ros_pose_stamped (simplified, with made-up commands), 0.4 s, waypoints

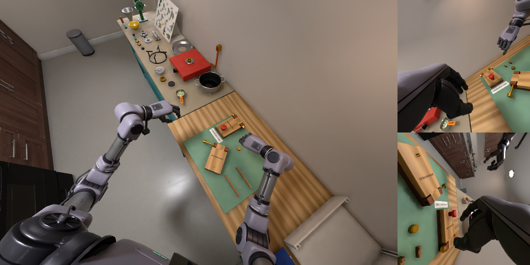R 583 -118 1029, 65 13 -75, -3 99 15, 24, tips 15 19 125, 23 74 125, 5 43 74, -11 40 66, -27 38 60. L 500 275 1148, 28 -20 -94, -77 54 -34, 31, tips 15 -24 125, 22 -70 126, 5 -70 126, -11 -40 66, -27 -38 59. Base. Camera 217 24 1720, 40 17 -90, 38 -92 0
right_pose: {position: {x: 0.5832, y: -0.1180, z: 1.0292}, orientation: {x: 0.014, y: 0.935, z: 0.077, w: 0.347}}
right_gripper: {position: 0.0244}
right_thumb: {thumb_x: 0.0153, thumb_y: 0.0190, thumb_z: 0.1245}
right_index: {index_x: 0.0229, index_y: 0.0738, index_z: 0.1254}
right_middle: {middle_x: 0.0050, middle_y: 0.0431, middle_z: 0.0742}
right_ring: {ring_x: -0.0113, ring_y: 0.0396, ring_z: 0.0660}
right_little: {little_x: -0.0271, little_y: 0.0378, little_z: 0.0598}
left_pose: {position: {x: 0.4998, y: 0.2755, z: 1.1479}, orientation: {x: -0.456, y: 0.873, z: -0.155, w: 0.080}}
left_gripper: {position: 0.0308}
left_thumb: {thumb_x: 0.0150, thumb_y: -0.0238, thumb_z: 0.1245}
left_index: {index_x: 0.0225, index_y: -0.0695, index_z: 0.1258}
left_middle: {middle_x: 0.0050, middle_y: -0.0697, middle_z: 0.1259}
left_ring: {ring_x: -0.0113, ring_y: -0.0398, ring_z: 0.0659}
left_little: {little_x: -0.0270, little_y: -0.0376, little_z: 0.0595}
base: {forward: 0.0000, left: 0.0000, turn_left: 0.000}

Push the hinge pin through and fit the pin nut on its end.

right_pose: {position: {x: 0.5828, y: -0.1159, z: 0.9388}, orientation: {x: 0.014, y: 0.935, z: 0.076, w: 0.347}}
right_gripper: {position: 0.0246}
right_thumb: {thumb_x: 0.0154, thumb_y: 0.0188, thumb_z: 0.1245}
right_index: {index_x: 0.0233, index_y: 0.0739, index_z: 0.1260}
right_middle: {middle_x: 0.0050, middle_y: 0.0431, middle_z: 0.0743}
right_ring: {ring_x: -0.0114, ring_y: 0.0396, ring_z: 0.0660}
right_little: {little_x: -0.0271, little_y: 0.0377, little_z: 0.0599}
left_gripper: {position: 0.0310}
left_thumb: {thumb_x: 0.0150, thumb_y: -0.0236, thumb_z: 0.1245}
left_index: {index_x: 0.0223, index_y: -0.0696, index_z: 0.1257}
left_middle: {middle_x: 0.0050, middle_y: -0.0698, middle_z: 0.1259}
left_ring: {ring_x: -0.0113, ring_y: -0.0398, ring_z: 0.0660}
left_little: {little_x: -0.0273, little_y: -0.0376, little_z: 0.0596}
base: {forward: 0.0001, left: 0.0000, turn_left: 0.000}
